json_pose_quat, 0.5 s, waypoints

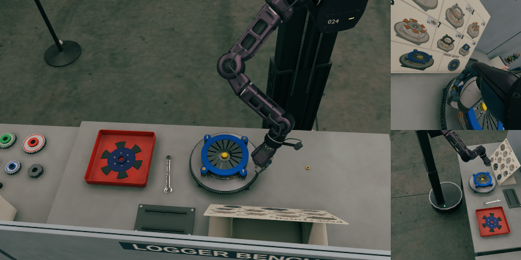R 441 -333 978, 0 0 -100, 52 -86 0, 4, tips 15 25 90, 16 47 92, 6 38 53, -9 35 47, -18 35 43. Base. Camera 1072 -592 2170, -58 3 -81, 16 98 -7
{"arm": {"position": [0.441, -0.333, 0.978], "rotation": [0.002, -0.963, -0.269, -0.003], "gripper": 0.004, "thumb": [0.015, 0.025, 0.090], "index": [0.016, 0.047, 0.092], "middle": [0.006, 0.038, 0.053], "ring": [-0.009, 0.035, 0.047], "little": [-0.018, 0.035, 0.043]}, "base": [0.000, 0.000, 0.000]}

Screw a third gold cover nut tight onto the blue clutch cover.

{"arm": {"position": [0.421, -0.402, 0.970], "rotation": [0.000, -0.966, -0.259, 0.000], "gripper": 0.000, "thumb": [0.014, 0.028, 0.088], "index": [0.017, 0.041, 0.089], "middle": [0.006, 0.038, 0.052], "ring": [-0.008, 0.035, 0.047]}}
